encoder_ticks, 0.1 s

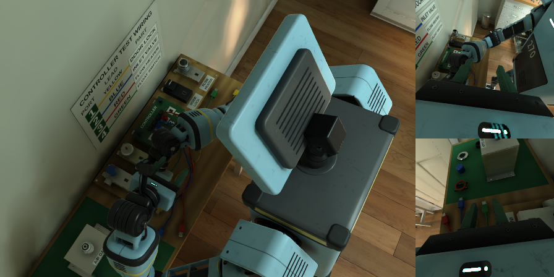R joints 57 -4 -60 76 -112 57 -36, 419 225 76, -4 81 -59, 100 4 -1, 34. L joints 57 36 -4 128 -69 97 -12, 324 158 366, 1 -85 -53, -100 -1 0, 56. Torso joints 506. Base. Camera 73 425 1421, 19 -34 -92, -87 -50 1
2697,2000,1364,2910,779,2700,1636,34,2692,2462,2001,3504,1261,3148,1910,56,506,0,0,2048

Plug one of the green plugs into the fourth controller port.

2682,1981,1351,2867,781,2674,1601,34,2693,2462,2001,3503,1261,3148,1910,56,506,0,0,2048
